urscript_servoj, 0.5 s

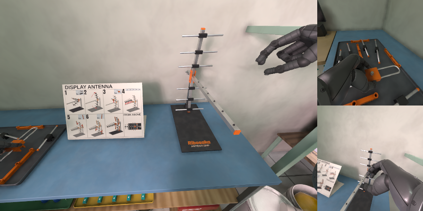R joints 77 33 2 107 73 -99 34, 488 -218 423, 26 64 -73, 86 19 47, 24, tips 15 28 124, 24 66 125, 6 66 125, -10 40 66, -22 39 59. L joints 45 109 -70 97 36 -39 150, 361 747 67, 64 12 -76, 19 -98 0, 24, tips 15 -20 124, 15 -73 125, 7 -44 69, -10 -40 62, -21 -39 55. Torso joints 211. Base. Head 9 29. Camera 145 16 514, 80 13 -58, 15 -99 -2
servoj([1.3417, 0.5719, 0.0417, 1.8598, 1.2733, -1.7276, 0.5924]) # right
rq_move(192) # right
set_thumb([0.015, 0.028, 0.124]) # right
set_index([0.024, 0.066, 0.125]) # right
set_middle([0.006, 0.066, 0.125]) # right
set_ring([-0.010, 0.040, 0.066]) # right
set_little([-0.022, 0.039, 0.059]) # right
servoj([0.7793, 1.9069, -1.2191, 1.6888, 0.6327, -0.6741, 2.6120]) # left
rq_move(192) # left
set_thumb([0.015, -0.020, 0.124]) # left
set_index([0.015, -0.073, 0.125]) # left
set_middle([0.007, -0.044, 0.069]) # left
set_ring([-0.010, -0.040, 0.062]) # left
set_little([-0.021, -0.039, 0.055]) # left
set_torso([0.211])
set_base([0.000, 0.000, 0.0000])
set_head([0.1505, 0.4979])

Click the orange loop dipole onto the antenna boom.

set_thumb([0.015, 0.027, 0.124]) # right
set_ring([-0.010, 0.040, 0.065]) # right
set_little([-0.021, 0.039, 0.059]) # right
servoj([0.7097, 2.0995, -0.9949, 1.7716, 1.2296, -0.4970, 2.1102]) # left
rq_move(231) # left
set_thumb([0.016, -0.040, 0.120]) # left
set_index([0.017, -0.053, 0.121]) # left
set_middle([0.007, -0.044, 0.064]) # left
set_ring([-0.009, -0.041, 0.057]) # left
set_little([-0.021, -0.040, 0.052]) # left
set_base([0.000, 0.000, -0.0001])
set_head([0.1488, 0.4972])
